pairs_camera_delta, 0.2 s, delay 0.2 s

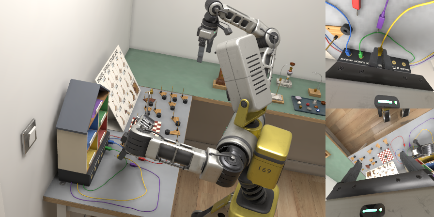R 176 -229 1632, -12 83 54, -40 46 -80, 110. L -178 203 1655, -52 68 51, -15 52 -84, 12. Base. Camera 1142, 12 -83 -54

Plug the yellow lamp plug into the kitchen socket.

R: position x=+0 y=+0 z=+0 | L: position x=-43 y=-1 z=+25 rotation rx=+0.3 ry=-0.2 rz=+0.3 grip=-12 | base forward=+0 left=+0 turn_left=+0.0
